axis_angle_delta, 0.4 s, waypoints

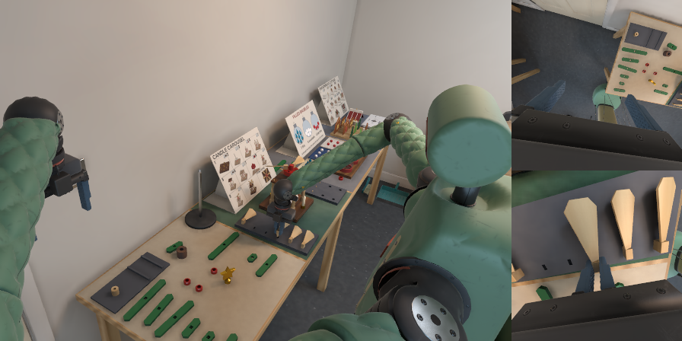R 609 -444 52, 1 2 -100, -100 -3 -1, 11. L 741 363 575, 0 0 -100, 0 -100 0, 110. Base. Camera 129 680 1051, 41 -76 -50, -86 -51 6

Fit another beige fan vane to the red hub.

right position: 0.0 -0.1 2.3; rotation: 0.10 0.24 -0.97 0.5; gripper: 0.0
left position: 0.0 0.0 0.0
